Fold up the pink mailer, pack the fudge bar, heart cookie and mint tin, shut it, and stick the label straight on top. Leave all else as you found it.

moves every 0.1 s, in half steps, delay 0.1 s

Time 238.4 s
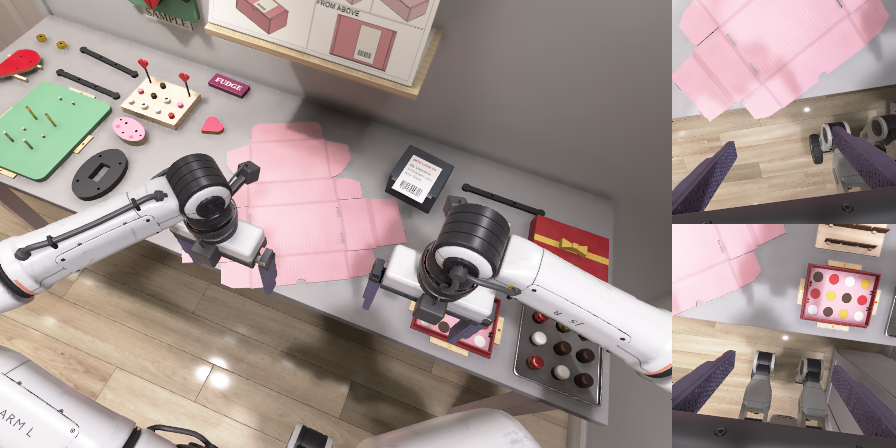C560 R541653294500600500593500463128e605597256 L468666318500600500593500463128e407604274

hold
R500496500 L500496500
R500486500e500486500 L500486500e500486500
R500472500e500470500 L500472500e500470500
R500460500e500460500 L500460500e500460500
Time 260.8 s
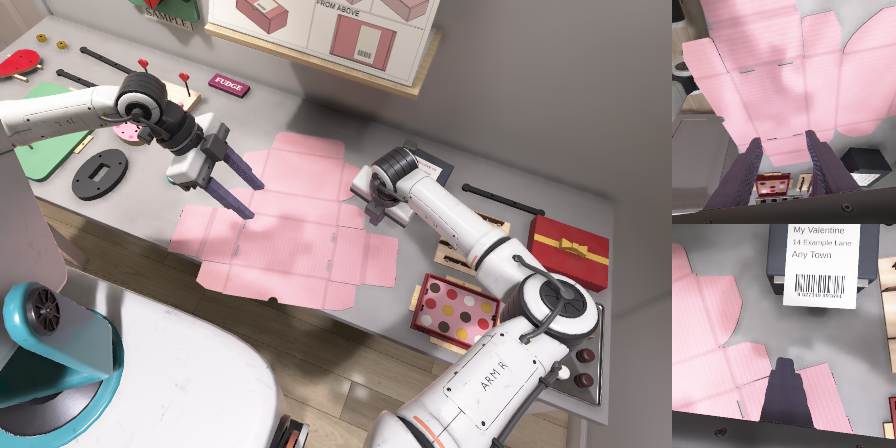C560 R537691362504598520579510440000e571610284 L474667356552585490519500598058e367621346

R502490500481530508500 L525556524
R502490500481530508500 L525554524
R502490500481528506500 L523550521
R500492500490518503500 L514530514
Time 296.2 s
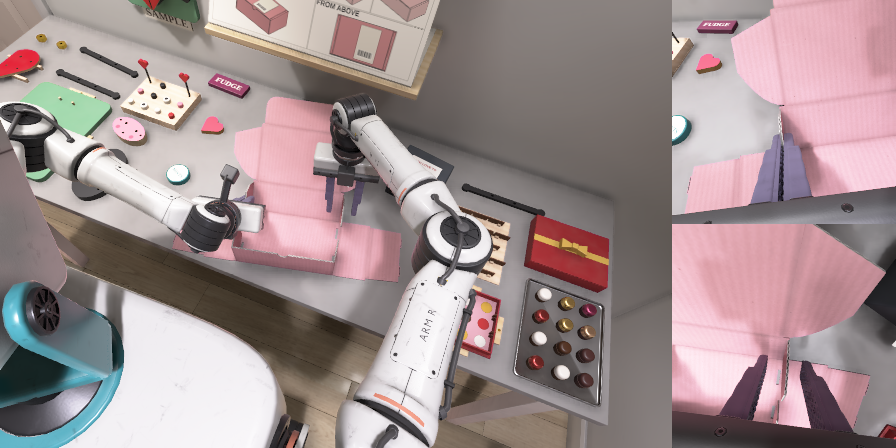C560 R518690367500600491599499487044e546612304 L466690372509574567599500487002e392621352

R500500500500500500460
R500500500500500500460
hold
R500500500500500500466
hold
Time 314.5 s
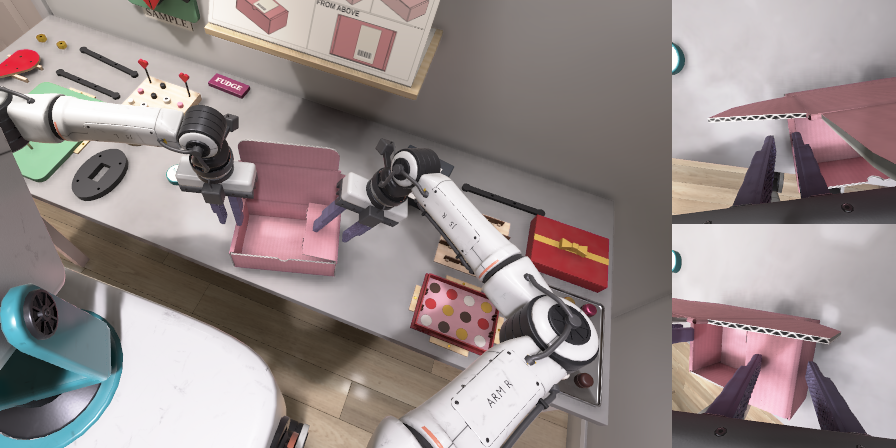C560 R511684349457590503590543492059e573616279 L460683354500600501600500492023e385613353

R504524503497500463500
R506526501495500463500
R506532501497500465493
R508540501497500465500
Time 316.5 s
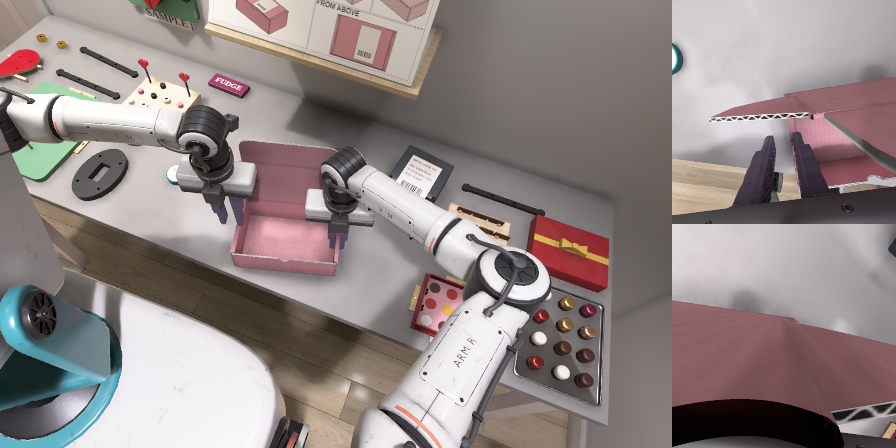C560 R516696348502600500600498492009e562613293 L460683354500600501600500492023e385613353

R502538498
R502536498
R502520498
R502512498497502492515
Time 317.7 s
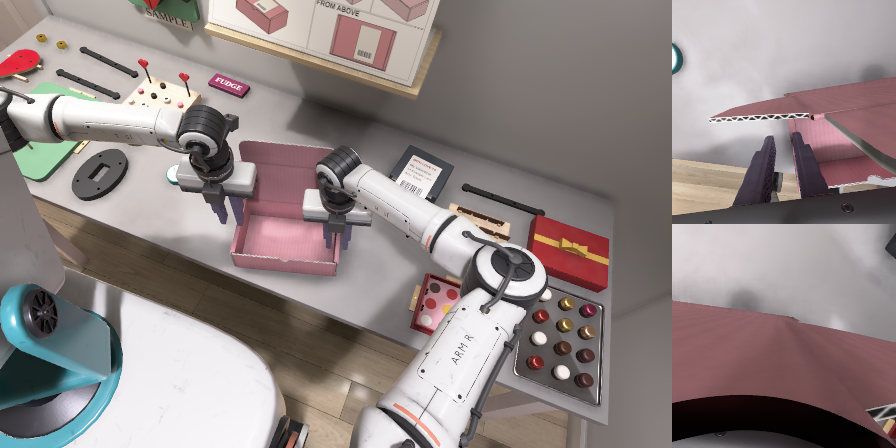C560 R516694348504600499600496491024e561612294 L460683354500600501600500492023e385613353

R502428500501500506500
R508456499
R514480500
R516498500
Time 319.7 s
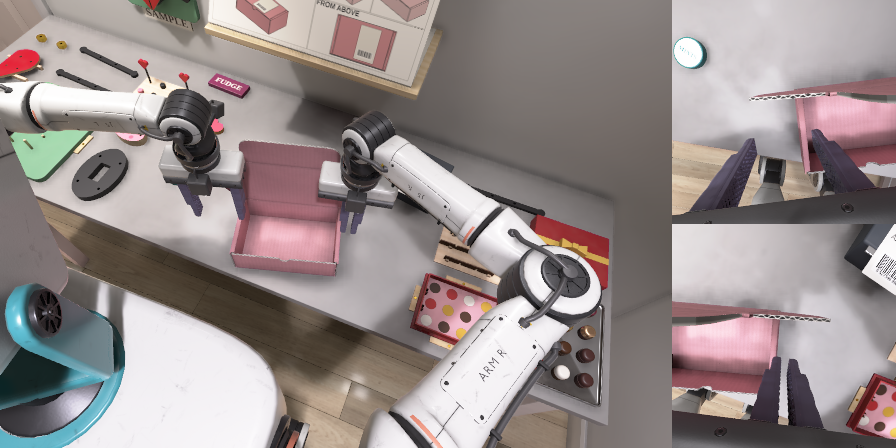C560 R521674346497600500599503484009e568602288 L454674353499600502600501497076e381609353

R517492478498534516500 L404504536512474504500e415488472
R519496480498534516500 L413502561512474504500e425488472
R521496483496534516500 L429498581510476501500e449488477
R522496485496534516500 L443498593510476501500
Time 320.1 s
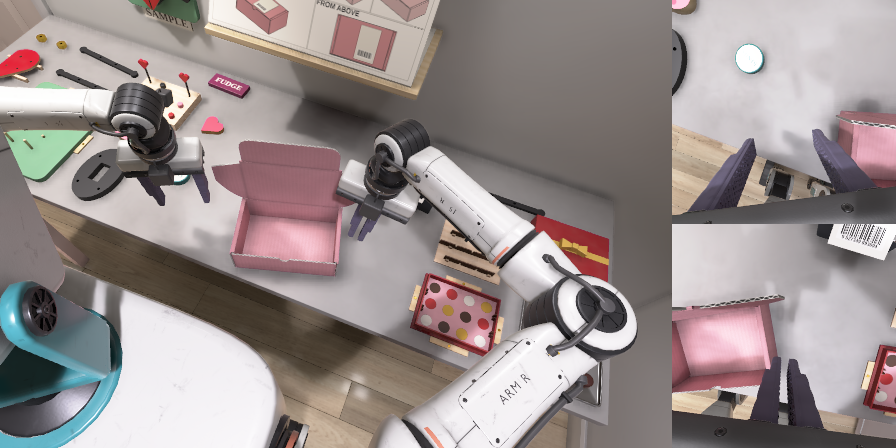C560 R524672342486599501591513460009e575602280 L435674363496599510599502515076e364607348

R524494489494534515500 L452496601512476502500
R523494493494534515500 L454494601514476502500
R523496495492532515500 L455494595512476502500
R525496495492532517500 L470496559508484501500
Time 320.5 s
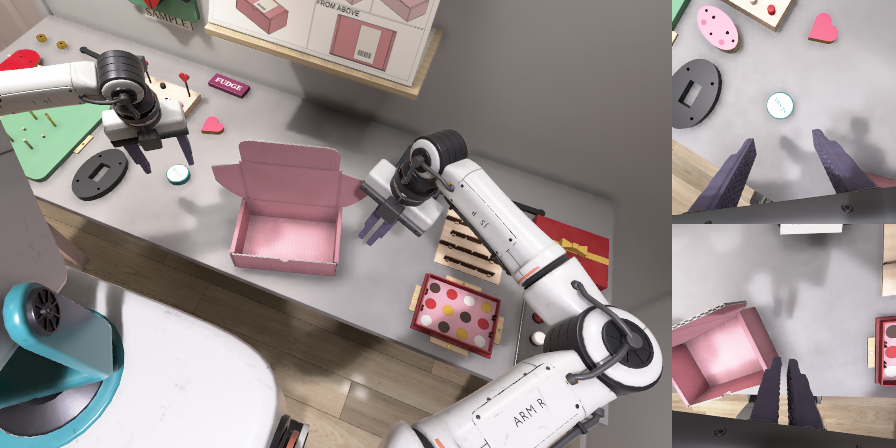C560 R530671340475597502575521437009e579604272 L424673384493598517594501533076e359606345

R525494497492534517500 L489500521
R526494499490532517500
R526496501488532515500
R526496501488532515500
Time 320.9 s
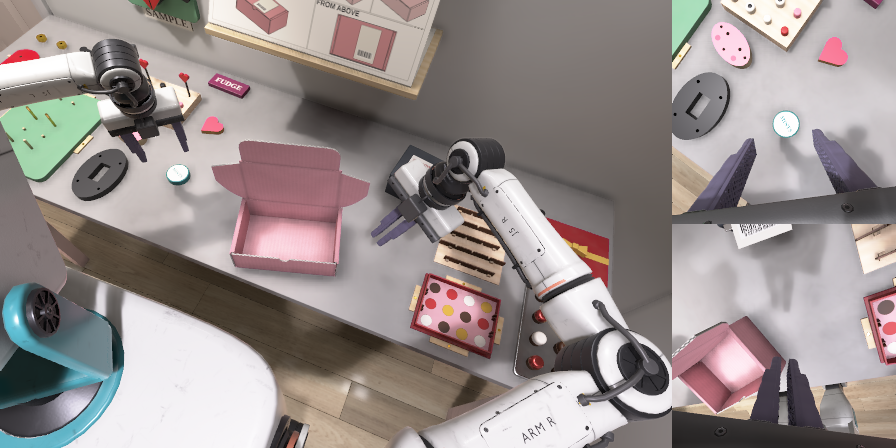C560 R535669339463593502555524420009e582606266 L421673389492598519593500538076e358606345

R526494501488532517500
R528494504488530517500
R527496506486530516500
R527494506484530516500
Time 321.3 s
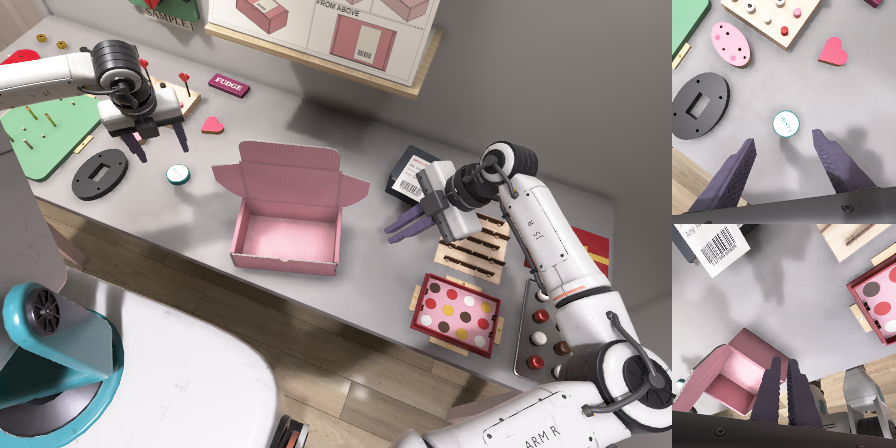C560 R541668340453588503531520407009e583607263 L421673389492598519593500538076e358606345

R527494506484530516500
R527494506484528516500
R527494506481528518500
R527494506481528518500
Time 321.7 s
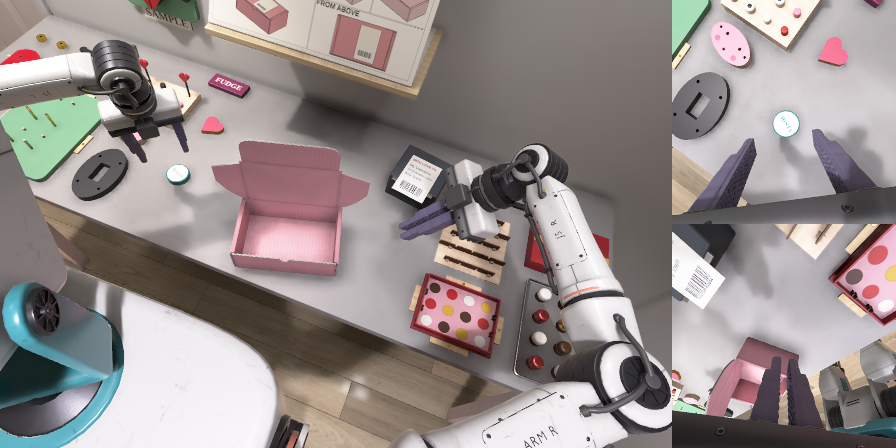C560 R547667341443582504508510401009e583608263 L421673389492598519593500538076e358606345

R527496506482526516500
R516498502489516509500
R504500501
hold
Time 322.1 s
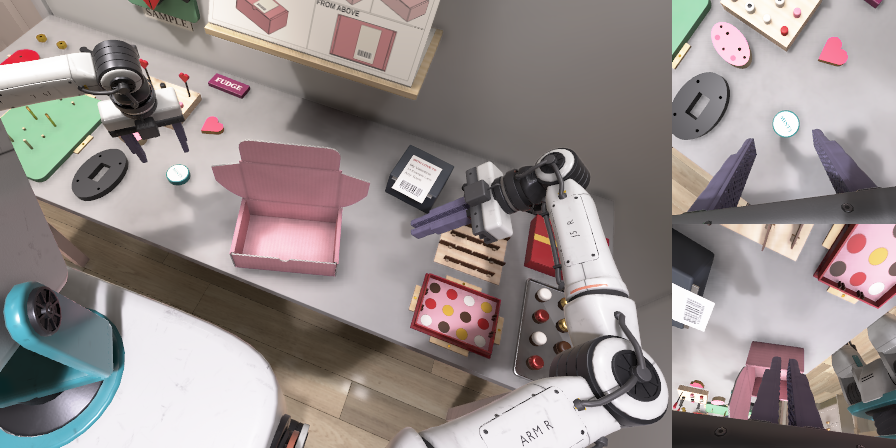C560 R551666342436577505492499400009e582609265 L421673389492598519593500538076e358606345

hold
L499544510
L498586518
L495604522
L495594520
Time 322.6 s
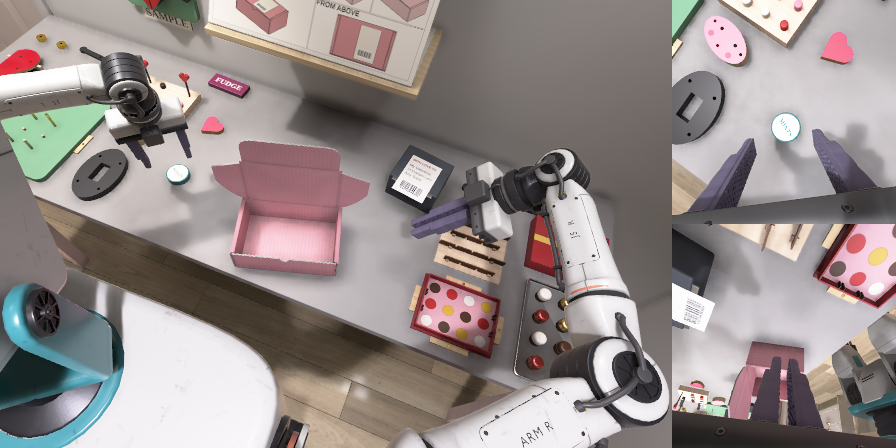C560 R551666342436577505492500400009e582609265 L421682391492598519593501538076e359609345

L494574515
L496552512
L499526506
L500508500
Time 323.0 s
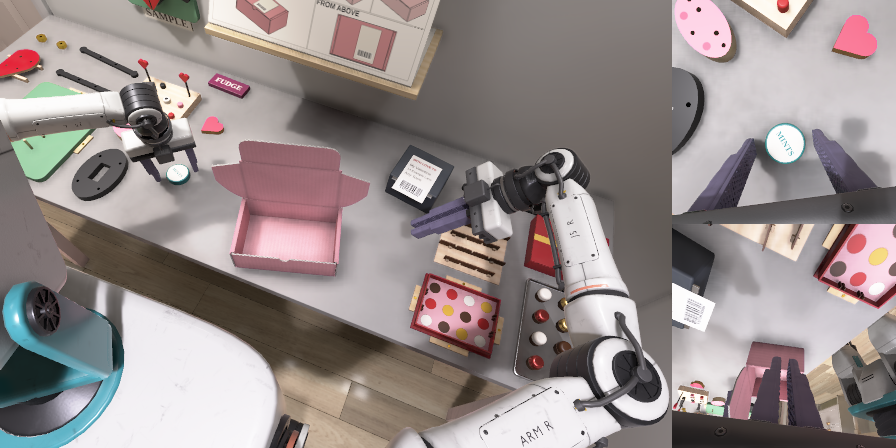C560 R551666342436577505492500400009e582609265 L420698395492598519593501538076e362616345

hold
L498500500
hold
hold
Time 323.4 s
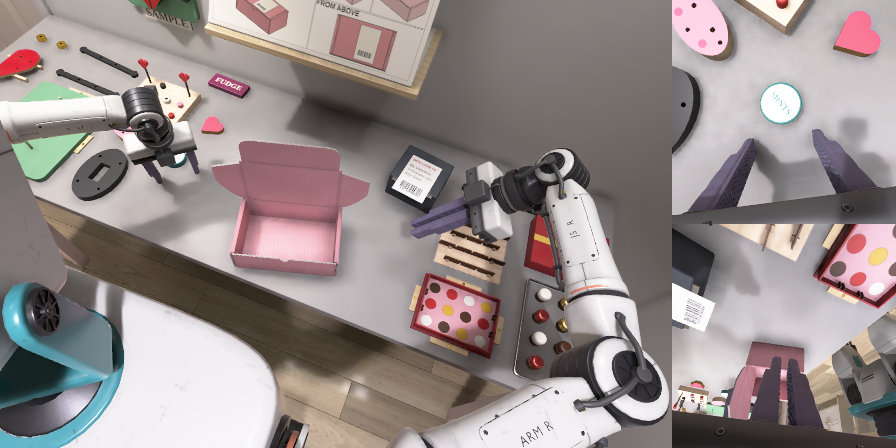C560 R551666342436577505492500400009e582609265 L420700395492598519593500538076e362616345

L500480500
L500464502
L499468506
L496484514
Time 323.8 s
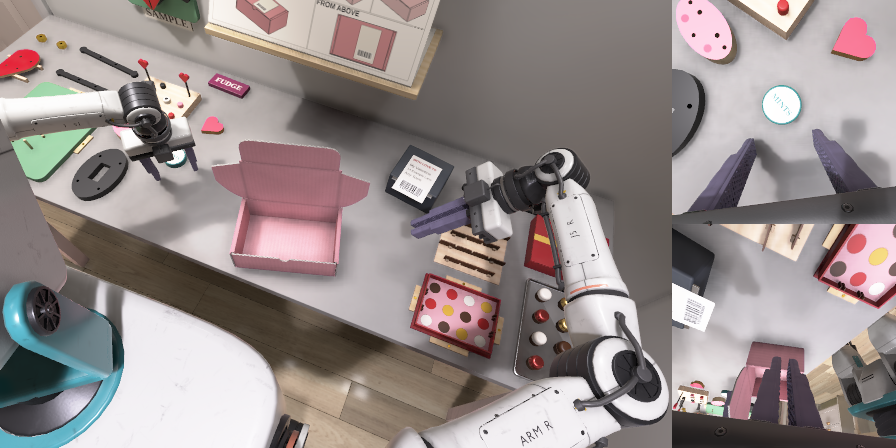C560 R551666342436577505492500400009e582609265 L420696395492598520593500538076e361615345

L486494545
L479498568
L483506552
L491514525
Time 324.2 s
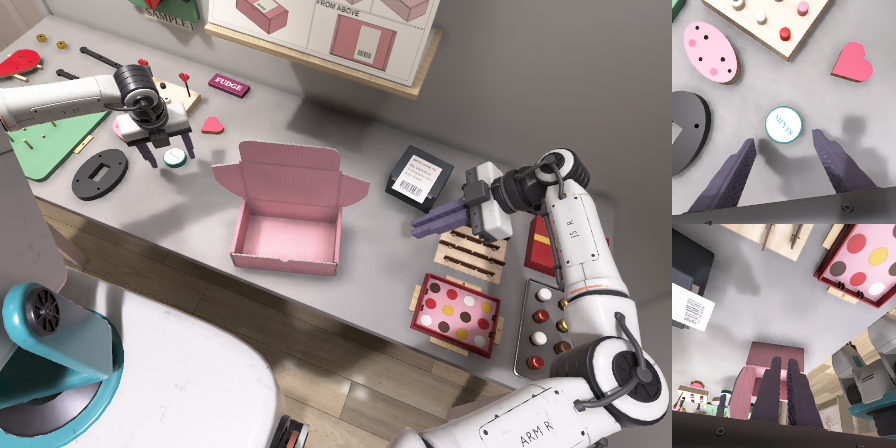C560 R551666342436577505492500400009e582609265 L417694403492598519593500538076e363614346

L497526510
L497532508
L497524506
hold
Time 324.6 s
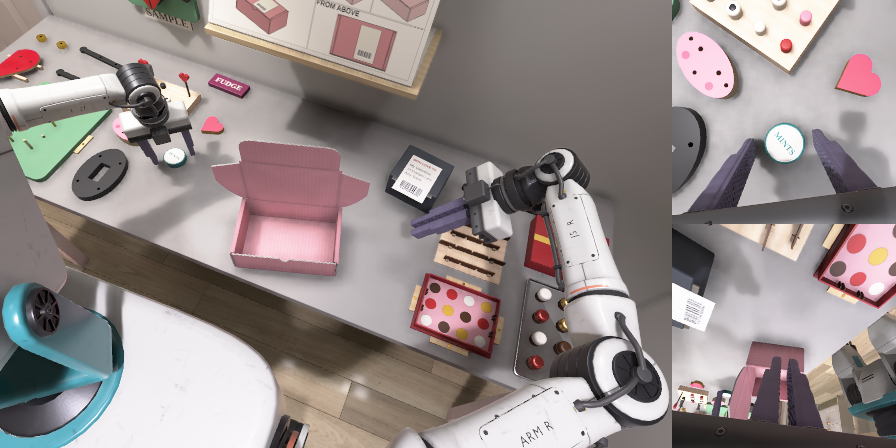C560 R551666342436577505492500400009e582609265 L416698407492598519593500538076e365616347

hold
hold
hold
L500500500500500500473
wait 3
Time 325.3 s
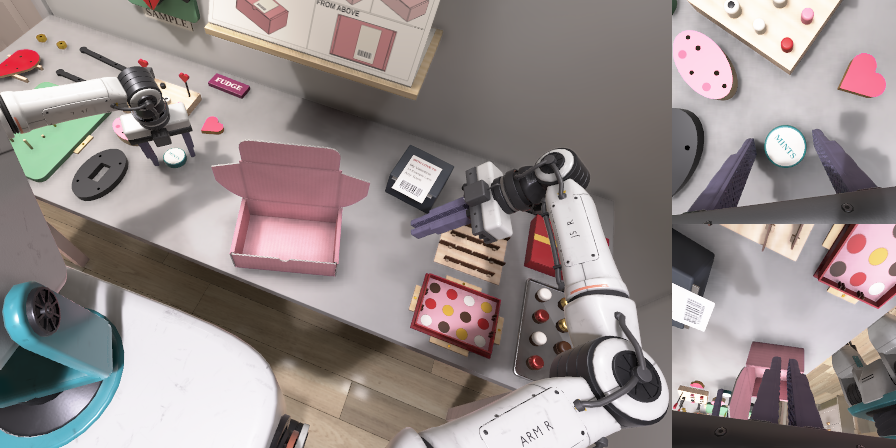C560 R551666342436577505492500400009e582609265 L415700407492598519593500537076e365616347

hold
L500500500500500500494
L500496500
L500474498
L502448498
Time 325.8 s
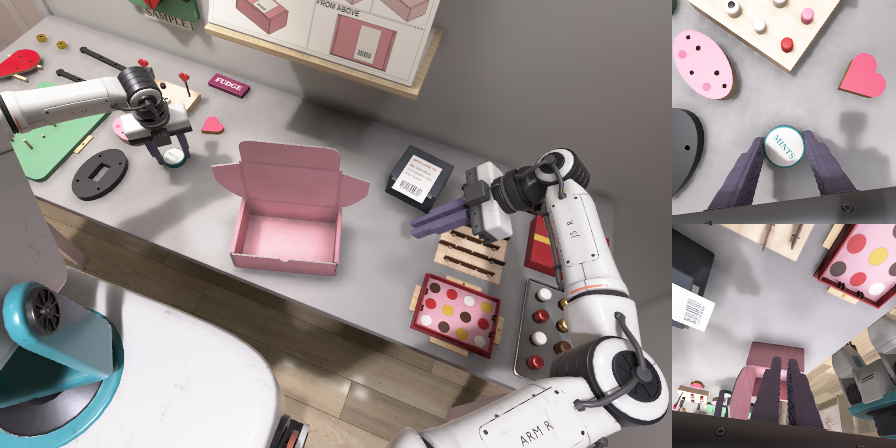C560 R551666342436577505492500400009e582609265 L415699407492598519593501537052e365616347

L501426496
L501416496
L503422492e492464501
L506438489
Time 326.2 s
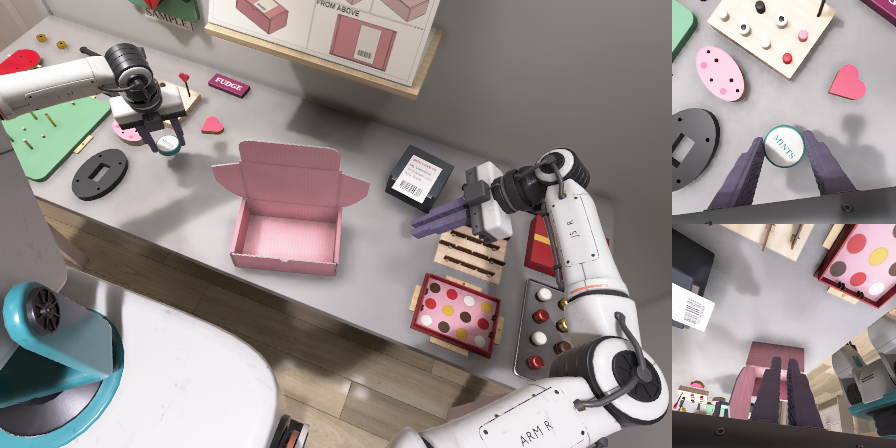C560 R551666342436577505492500400009e582609265 L416685407492598520593500537052e363611347

L514458468500504500500
L526474445500510500500
L535490422498514500500
L541500409498516500500
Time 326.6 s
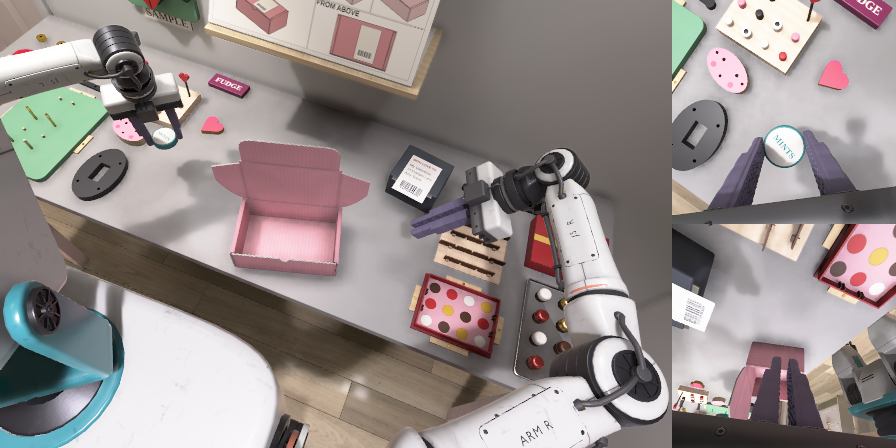C560 R551666342436577505492500400009e582609265 L419675400493598520594500534052e360606346

L544504401498516500500
L544504399498516500500
L548504401498518500500
L555504404498518500500
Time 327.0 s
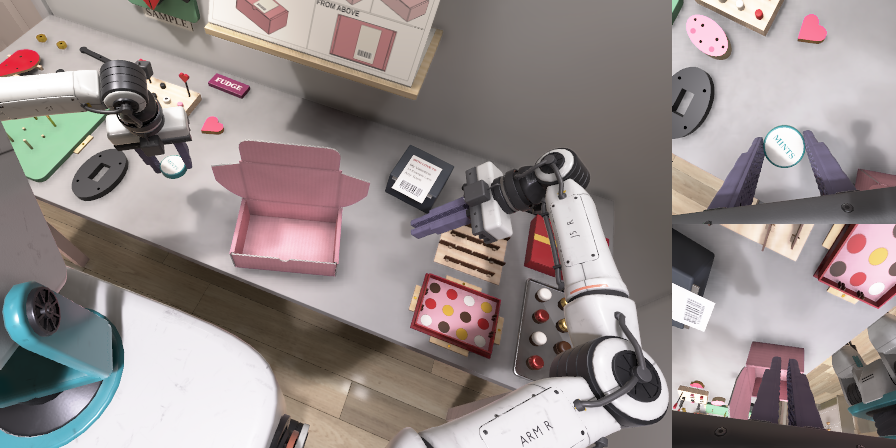C560 R551666342436577505492500400009e582609265 L428675379495598521597500523052e359607345

L568504414498518500500
L579504426498520500500
L590502446498518500500e589502530
L600502461500516500500
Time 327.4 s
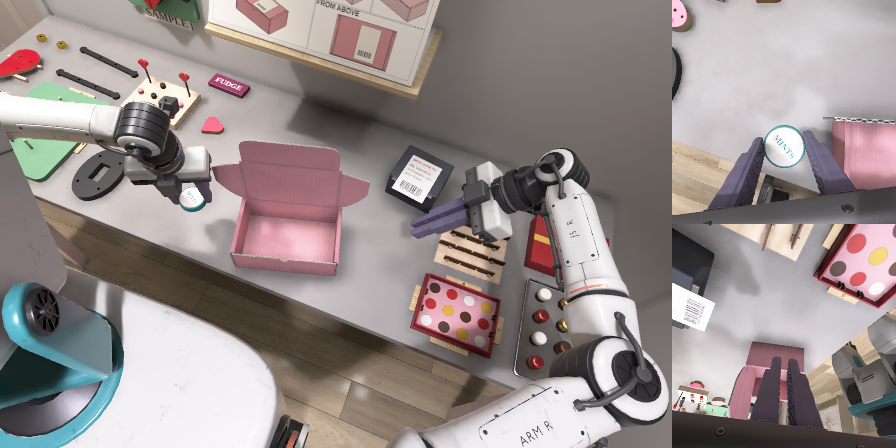C560 R551666342436577505492500400009e582609265 L443675360498598521600500508052e369609349

L606502478500514500500
L608502490500514498500
L609500502500512498500
L602500508500510498500
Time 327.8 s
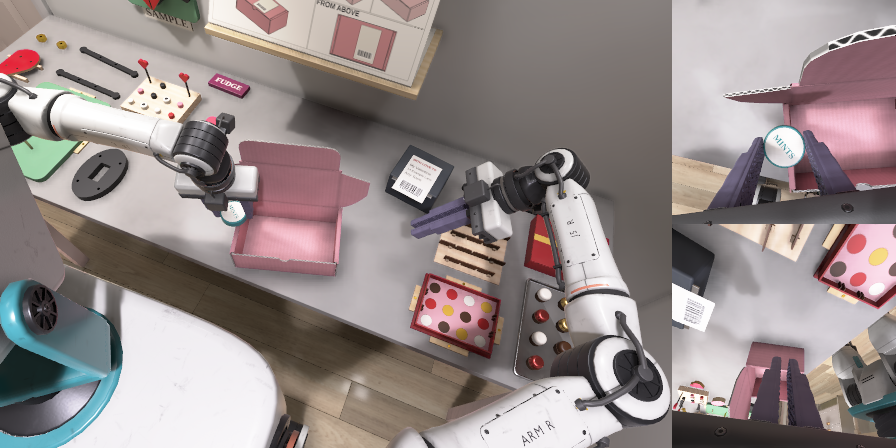C560 R551666342437577505492500400009e582609265 L465676355500598521600501497052e391610354

L564500507
L522498503
hold
hold
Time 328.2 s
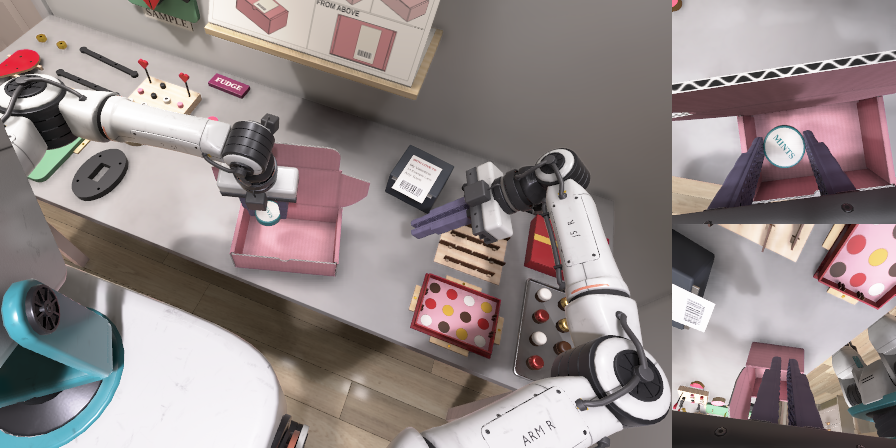C560 R551666342436577505492500400009e582609265 L479676356501598520600501493052e405610354

L500518514
L501538522
L500550518
L501554506
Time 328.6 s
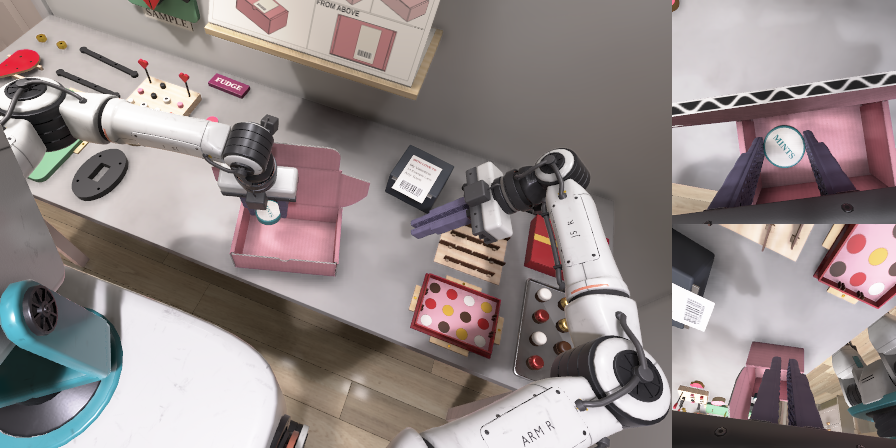C560 R551666342436577505492500400009e582609265 L479680358501598520600500493052e404611354

L500564500
L500572500
L500560500
L500540500500502500510
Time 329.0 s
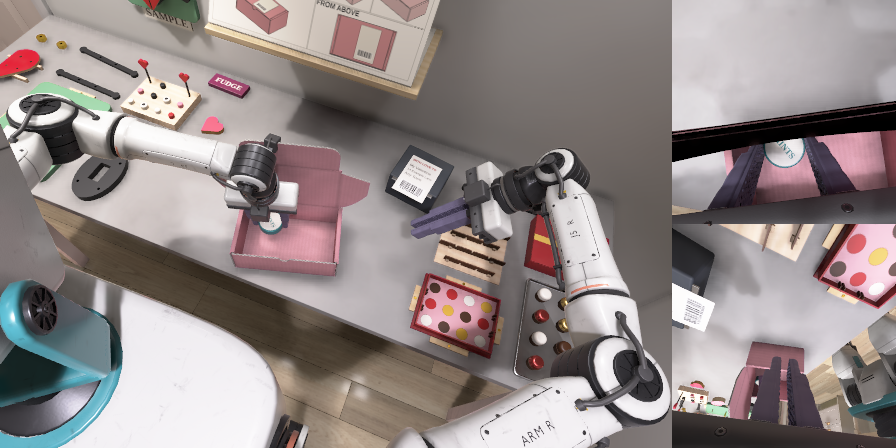C560 R551666342436577505492500400009e582609265 L479694359501598521600500493052e404618353

L500518500500500500509
hold
hold
hold
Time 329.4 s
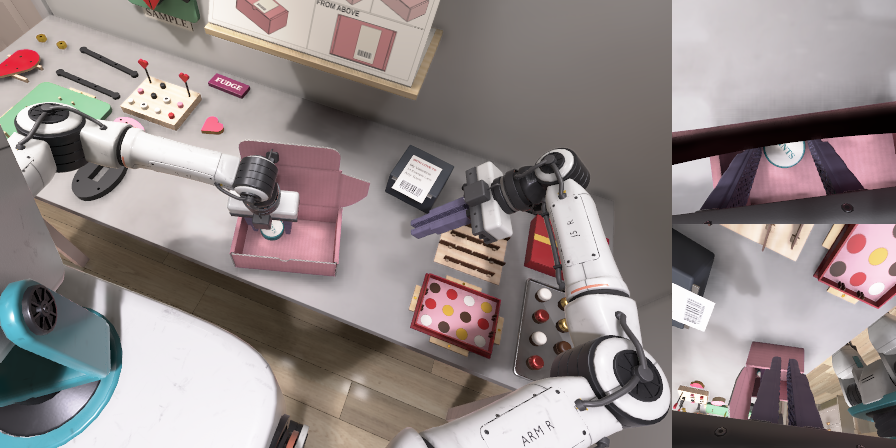C560 R551666342436577505492500400009e582609265 L479699359501598521600500493062e405620352

hold
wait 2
L500466500
L500430500
L500410500
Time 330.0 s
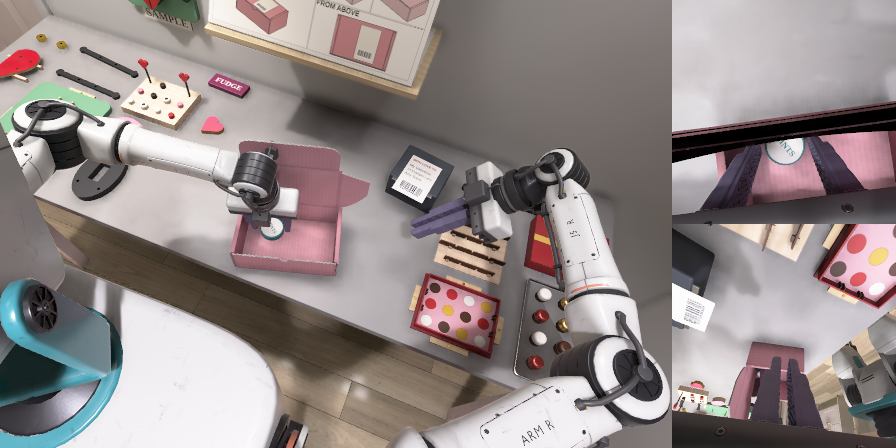C560 R551666342436577505492500400009e582609265 L479694359501598521600500493061e405619352

L500414500
L498432500
L492454501500500500513
L475474503
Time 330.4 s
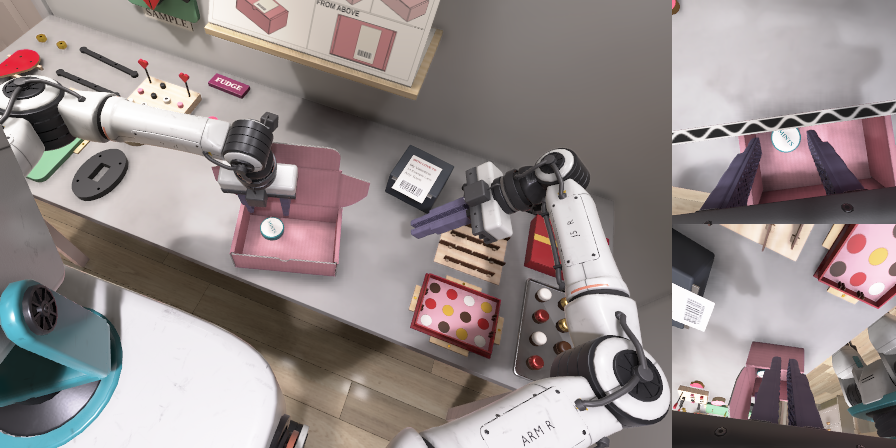C560 R551666342436577505492500400009e582609265 L479677359501598521600500493061e404610354

L457486506502502500500
L428500509504502501500
L406508510
L396508508504500501500
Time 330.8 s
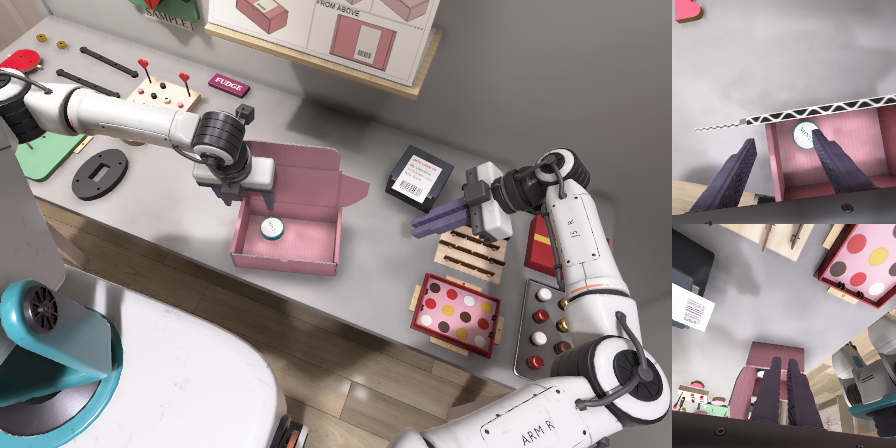C560 R551666342436577505492500400009e582609265 L467675361502597523600500492074e394608355

L396504508504500499500
L396496510506502499500
L401486515508502501500
L422480522508502501500
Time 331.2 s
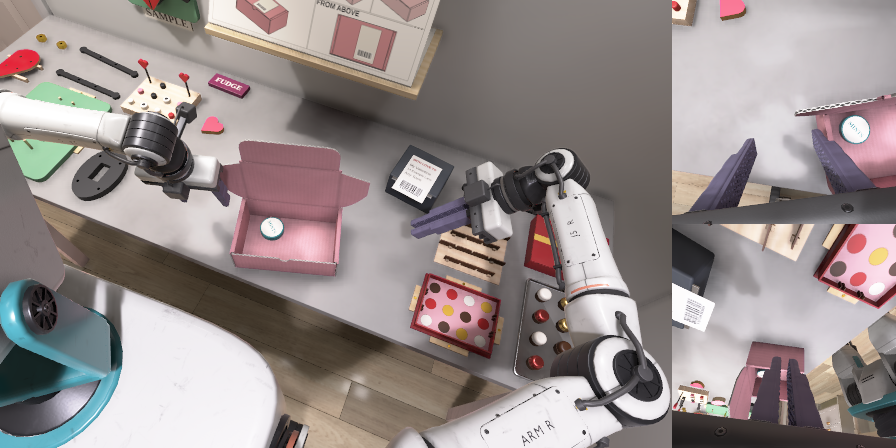C560 R551666342436577505492500400009e582609265 L444675363503596527600499491074e370608350

L445476533508500501500
L467474554508500501500
L482476574508502501500
L494482592508502499500
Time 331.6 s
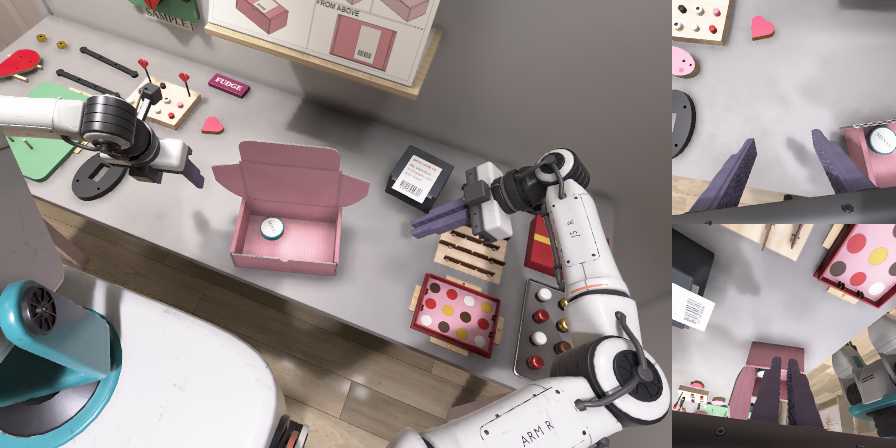C560 R551666342436577505492500400009e582609265 L433670372504594533599500490074e356605344

L500492603508502499500
L506500606
L506506606506500501500
L506510606506500499500
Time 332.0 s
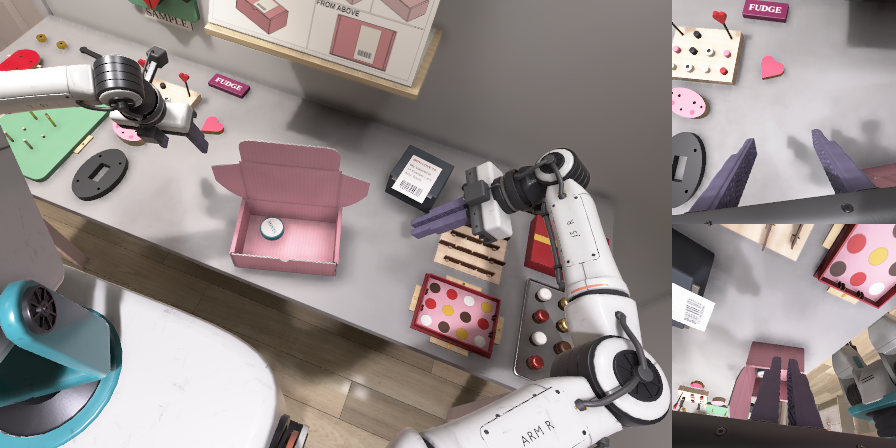C560 R551666342436577505492500400009e582609265 L433668394504593536599500489074e358604345

L504514605506500499500
L504518605
L503518599506502501500
L502512561
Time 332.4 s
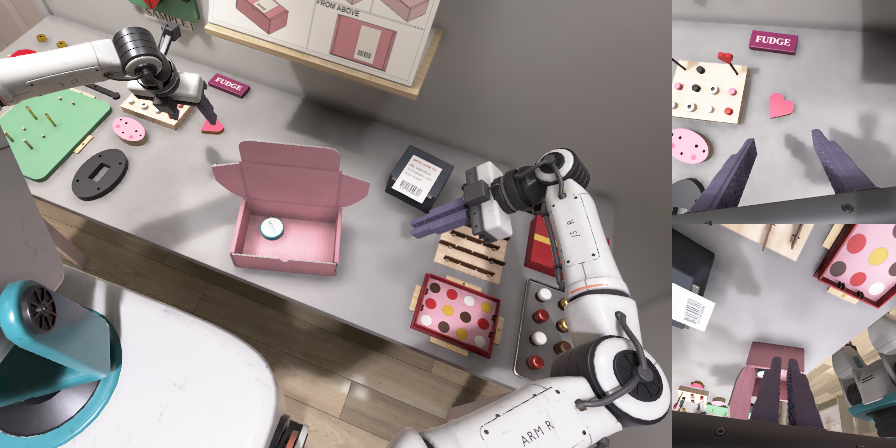C560 R551666342437577505492500400009e582609265 L434672417504592539599500488074e367606349

L501504520
hold
hold
hold
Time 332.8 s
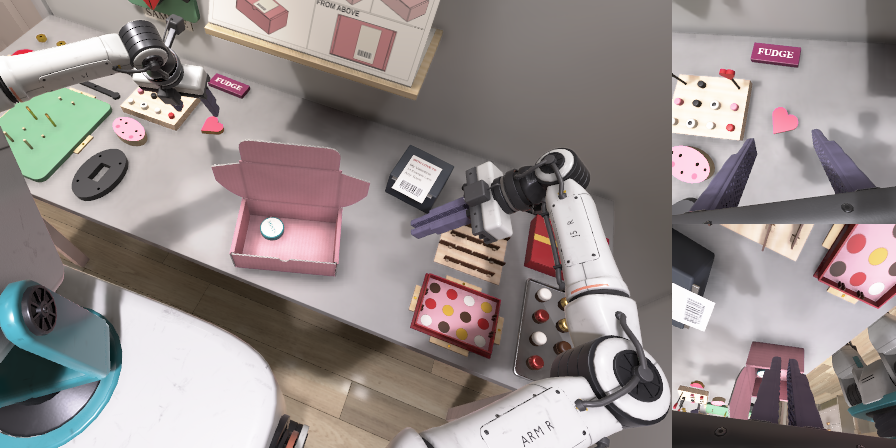C560 R551666342436577505492500400009e582609265 L434672422505591541599501488074e370607350

hold
L502544516
L505586535
L507602541
L505592539
